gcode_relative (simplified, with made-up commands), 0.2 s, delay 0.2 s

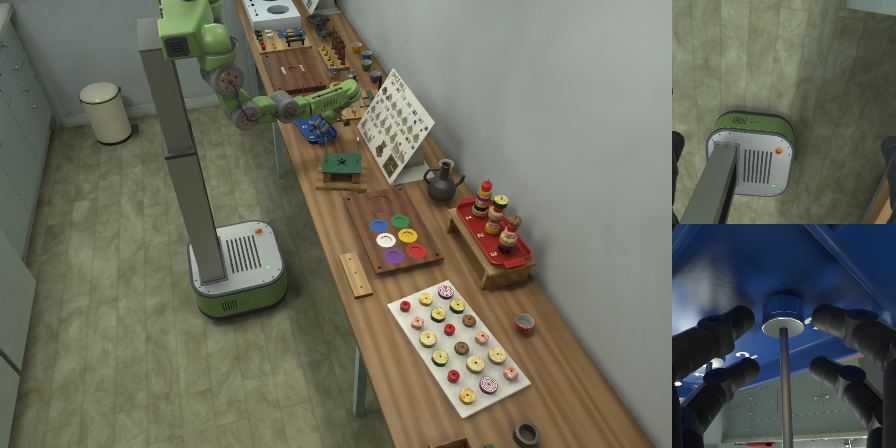R 456 42 886, -48 31 -82, -57 -82 2, 33, tips 19 -24 147, 18 24 147, -18 24 147, -18 -25 147. L 95 750 1008, 0 0 -100, 100 10 0, 126, tips 18 74 147, 18 -74 147, -18 -74 147, -18 74 147. Base. Camera 4 -1731 2141, 20 67 -71, 96 -29 0

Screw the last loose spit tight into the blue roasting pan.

T1 G91 G1 X0.0 Y0.0 Z0.0 A0.0 B0.0 C0.0 S19.6
T1 M100 (thumb) 0.0 4.0 0.0
T1 M100 (index) 0.0 -4.0 0.0
T1 M100 (middle) 0.0 -4.2 0.0
T1 M100 (ring) 0.0 4.6 0.0
